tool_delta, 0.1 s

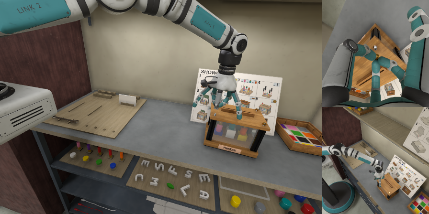R 257 283 565, 1 100 0, 49 0 87, 8, tips 0 -11 132, 89 -29 145, 8 10 133, -6 10 132, -89 -29 145. Base. Camera 486, 3 46 89, 100 -6 0

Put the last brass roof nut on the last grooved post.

R500500515500500500492t500514487i500500500m490489487r505488490l500499500 B500500500
